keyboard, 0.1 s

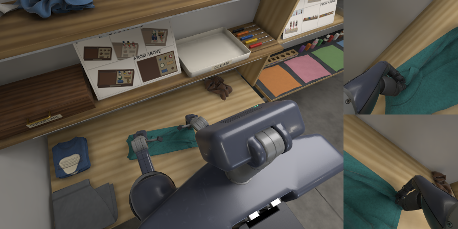R 95 1033 585, 0 100 0, -23 0 97, 0, tips 16 38 125, 22 51 126, 7 49 126, -12 47 122, -28 49 109. L -175 1022 473, 0 100 -1, 23 -1 -97, 0, tips 15 -39 125, 22 -51 126, 5 -49 126, -13 -47 122, -28 -49 110. Base. Camera 1063, -1 84 55, 100 1 0

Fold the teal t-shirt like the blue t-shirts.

R> f1 s1 L> f3 s2
